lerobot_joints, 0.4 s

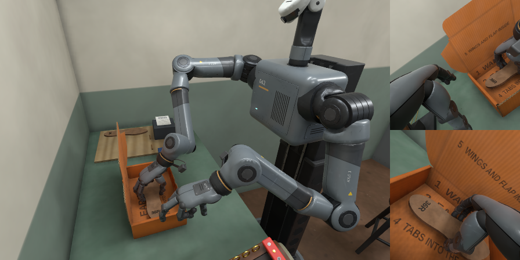R joints 88 39 -115 102 37 -53 114, 585 -17 891, 0 0 -100, 100 0 0, 53, tips 16 13 124, 27 81 125, 6 83 125, -14 43 56. L joints -1 21 -14 132 11 -76 22, 523 193 1002, 20 -12 -97, -97 9 -21, 96, tips 16 13 122, 29 -105 124, 6 -107 124, -13 -40 67. Torso joints 719. Base. Camera 642 586 1495, -31 -82 -48, -94 34 2
{"right_j1.pos": 87.8, "right_j2.pos": 38.6, "right_j3.pos": -115.5, "right_j4.pos": 102.2, "right_j5.pos": 36.6, "right_j6.pos": -53.0, "right_j7.pos": 113.5, "right_grip.pos": 55, "right_thumb_x.pos": 16.0, "right_thumb_y.pos": 12.8, "right_thumb_z.pos": 123.6, "right_index_x.pos": 26.7, "right_index_y.pos": 81.4, "right_index_z.pos": 124.7, "right_middle_x.pos": 5.6, "right_middle_y.pos": 82.6, "right_middle_z.pos": 124.6, "right_ring_x.pos": -13.6, "right_ring_y.pos": 43.0, "right_ring_z.pos": 56.1, "left_j1.pos": -0.7, "left_j2.pos": 21.1, "left_j3.pos": -13.9, "left_j4.pos": 132.3, "left_j5.pos": 11.0, "left_j6.pos": -76.0, "left_j7.pos": 22.4, "left_grip.pos": 100, "left_thumb_x.pos": 16.4, "left_thumb_y.pos": 12.6, "left_thumb_z.pos": 121.9, "left_index_x.pos": 28.9, "left_index_y.pos": -104.7, "left_index_z.pos": 123.9, "left_middle_x.pos": 5.6, "left_middle_y.pos": -106.9, "left_middle_z.pos": 124.4, "left_ring_x.pos": -13.1, "left_ring_y.pos": -40.2, "left_ring_z.pos": 66.9, "t1.pos": 719.3, "forward.pos": 0.0, "left.pos": 0.0, "turn_left.pos": 0.0}

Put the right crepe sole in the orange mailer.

{"right_j1.pos": 86.2, "right_j2.pos": 37.6, "right_j3.pos": -116.0, "right_j4.pos": 100.3, "right_j5.pos": 34.9, "right_j6.pos": -52.2, "right_j7.pos": 114.4, "right_grip.pos": 40, "right_thumb_x.pos": 15.9, "right_thumb_y.pos": 16.6, "right_thumb_z.pos": 123.5, "right_index_x.pos": 26.7, "right_index_y.pos": 80.2, "right_index_z.pos": 124.7, "right_middle_x.pos": 5.6, "right_middle_y.pos": 79.4, "right_middle_z.pos": 124.4, "right_ring_x.pos": -13.4, "right_ring_y.pos": 42.3, "right_ring_z.pos": 56.8, "left_j1.pos": -0.6, "left_j2.pos": 21.1, "left_j3.pos": -13.9, "left_j4.pos": 132.3, "left_j5.pos": 11.0, "left_j6.pos": -76.2, "left_j7.pos": 22.5, "left_grip.pos": 100, "left_thumb_x.pos": 16.6, "left_thumb_y.pos": 12.2, "left_thumb_z.pos": 122.6, "left_index_x.pos": 28.8, "left_index_y.pos": -106.7, "left_index_z.pos": 123.6, "left_middle_x.pos": 5.6, "left_middle_y.pos": -107.5, "left_middle_z.pos": 125.1, "left_ring_x.pos": -13.0, "left_ring_y.pos": -39.8, "left_ring_z.pos": 66.3, "t1.pos": 718.6, "forward.pos": -0.3, "left.pos": 0.0, "turn_left.pos": 0.0}
